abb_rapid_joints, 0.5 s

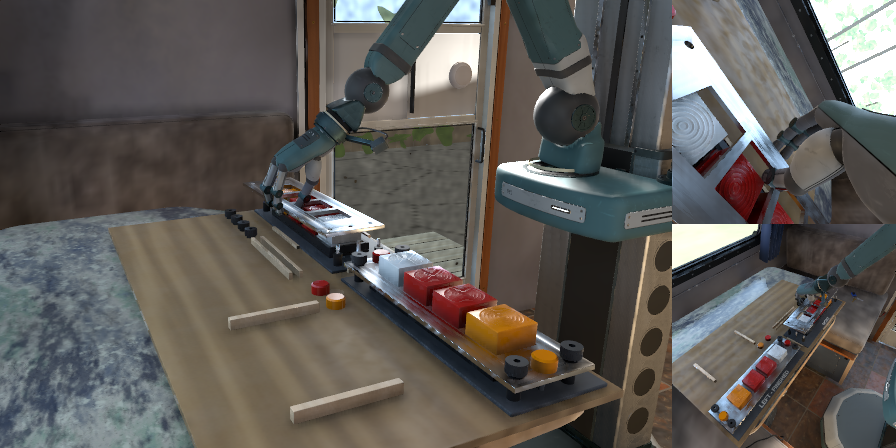R joints 12 18 125 -8 -22, 576 -105 394, 13 -26 -96, 99 11 10, 24, tips 16 26 125, 24 64 126, 7 64 126. Torso joints 488. Base. Camera 941 862 681, -41 -86 -30, -90 43 0
MoveAbsJ [11.6,18.4,124.5,-8.3,-22.5], vmax, fine, tool0;
g_MoveTo 23.5;
Set_thumb [16.1,25.6,124.7];
Set_index [24.1,64.3,126.1];
Set_middle [7.3,63.9,126.1];
Set_torso [487.5];
Set_base [0.0,0.0,0.0];

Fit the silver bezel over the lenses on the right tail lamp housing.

MoveAbsJ [12.8,12.2,127.2,-4.9,-22.4], vmax, fine, tool0;
g_MoveTo 30.7;
Set_thumb [15.0,23.5,124.4];
Set_index [24.1,69.5,125.1];
Set_middle [6.8,70.6,125.1];
